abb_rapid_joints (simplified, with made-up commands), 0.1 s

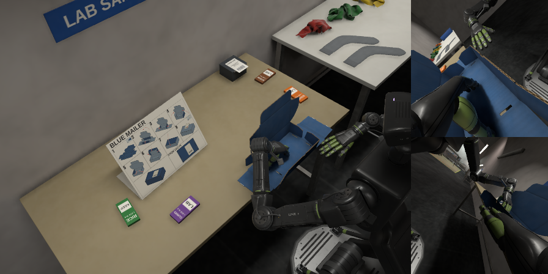R joints -23 54 4 133 96 -55 -54, 274 -167 833, 11 37 -92, 25 89 39, 29, tips 55 104 74, 27 143 97, 4 153 102, -17 142 101, -40 123 85. L joints 47 30 -42 99 83 -87 -45, 433 73 865, 1 -4 -100, 9 99 -3, 96, tips 15 12 122, 21 -106 124, 4 -106 125, -13 -107 121, -28 -105 102. Torso joints 369. Base. Camera -117 914 2186, 51 -40 -76, -68 -73 -7
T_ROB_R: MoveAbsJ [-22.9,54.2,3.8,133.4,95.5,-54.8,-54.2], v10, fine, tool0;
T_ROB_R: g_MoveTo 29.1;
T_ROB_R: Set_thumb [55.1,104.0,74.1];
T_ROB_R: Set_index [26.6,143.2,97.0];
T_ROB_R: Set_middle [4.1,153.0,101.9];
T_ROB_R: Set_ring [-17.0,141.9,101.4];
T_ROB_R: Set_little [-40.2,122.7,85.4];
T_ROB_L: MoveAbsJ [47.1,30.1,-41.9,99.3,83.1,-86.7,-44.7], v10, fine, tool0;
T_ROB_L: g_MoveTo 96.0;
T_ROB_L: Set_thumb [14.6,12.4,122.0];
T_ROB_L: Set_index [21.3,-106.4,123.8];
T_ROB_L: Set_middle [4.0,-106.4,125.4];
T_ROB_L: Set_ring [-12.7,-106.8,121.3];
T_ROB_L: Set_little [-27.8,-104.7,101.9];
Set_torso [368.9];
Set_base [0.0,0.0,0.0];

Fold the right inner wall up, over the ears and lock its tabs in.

T_ROB_R: MoveAbsJ [-22.4,54.3,3.5,133.4,95.4,-54.9,-53.9], v20, fine, tool0;
T_ROB_R: g_MoveTo 29.5;
T_ROB_R: Set_thumb [55.1,103.9,74.2];
T_ROB_R: Set_index [26.4,143.8,96.5];
T_ROB_R: Set_ring [-17.3,145.0,97.3];
T_ROB_R: Set_little [-40.5,122.5,85.4];
T_ROB_L: MoveAbsJ [46.1,30.2,-42.5,98.7,82.2,-86.0,-44.9], v80, fine, tool0;
T_ROB_L: g_MoveTo 88.9;
T_ROB_L: Set_thumb [18.6,8.4,123.0];
T_ROB_L: Set_index [21.2,-106.2,123.8];
T_ROB_L: Set_middle [1.8,-100.4,127.3];
T_ROB_L: Set_ring [-12.6,-106.7,121.3];
T_ROB_L: Set_little [-28.5,-105.8,101.5];
